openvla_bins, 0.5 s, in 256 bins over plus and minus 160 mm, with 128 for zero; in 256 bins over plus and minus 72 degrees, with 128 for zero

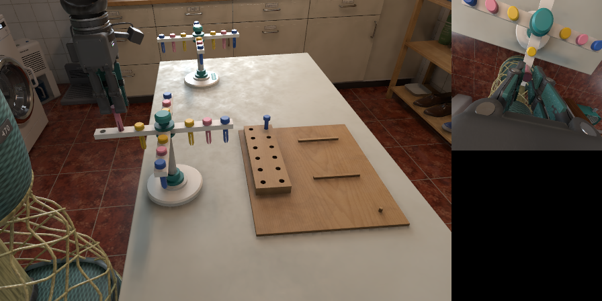R -232 -100 655, 3 79 62, 10 61 -78, 17. Base. Camera 573, -2 -79 -62

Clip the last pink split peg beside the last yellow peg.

129 148 144 128 128 128 0 128 128 128
